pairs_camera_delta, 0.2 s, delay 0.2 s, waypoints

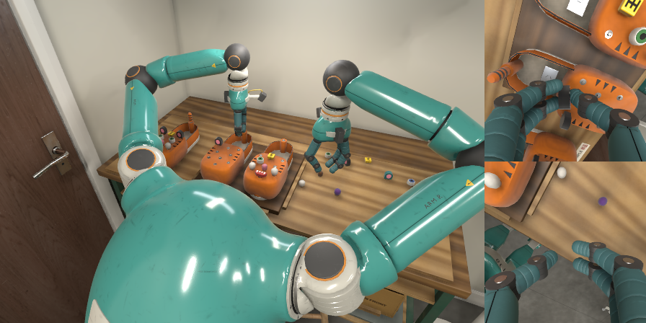R 210 11 761, 3 78 63, 98 -15 14, 16, tips 0 -17 145, 12 16 146, -12 16 147. L -8 -101 961, 3 78 62, -7 62 -78, 5, tips 0 12 145, 12 -11 147, -12 -11 146. Base. Camera 678, -3 -78 -62

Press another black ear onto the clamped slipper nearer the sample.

R: position x=-1 y=+1 z=+0 grip=+1 thumb thumb_x=+0 thumb_y=+0 thumb_z=+0 index index_x=+0 index_y=+0 index_z=+0 middle middle_x=+0 middle_y=+0 middle_z=+0 | L: position x=-7 y=+13 z=-14 rotation rx=+0.4 ry=+11.7 rz=+9.3 grip=-5 thumb thumb_x=+0 thumb_y=-16 thumb_z=-7 index index_x=+0 index_y=+14 index_z=-6 middle middle_x=+0 middle_y=+13 middle_z=-5 | base forward=-1 left=+0 turn_left=+0.0
